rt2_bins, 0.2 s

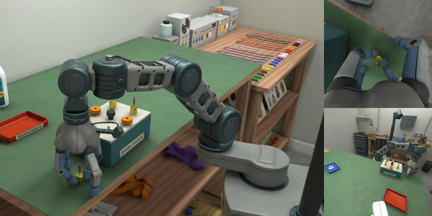R 519 354 1075, 0 1 -100, 57 82 0, 12, tips 0 -15 157, 66 0 158, 0 16 157, -66 0 158. Base. Camera 151 1064 1653, 21 -87 -44, -97 -25 5

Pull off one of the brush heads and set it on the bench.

0 128 128 128 128 128 128 219 128 108 133 128 128 128 128 152 139 128 128 128 128 128 128
